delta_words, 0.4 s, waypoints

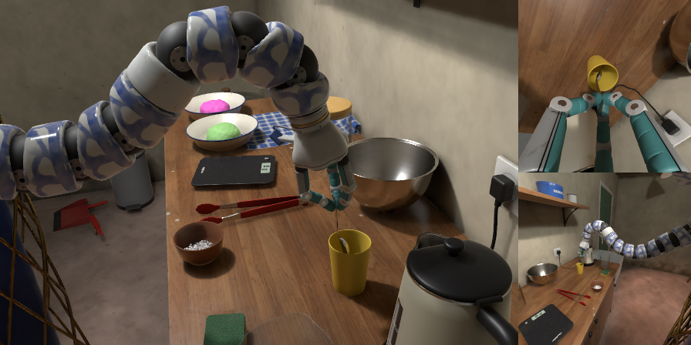R 100 404 661, 27 96 7, 93 -28 25, 0, tips 0 -13 145, 5 0 147, -5 0 147. Camera 594, -3 46 89, 100 8 0

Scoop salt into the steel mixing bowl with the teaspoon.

R right 1 up 24 tipaway 0 open 8t500510495i480491487m520491487
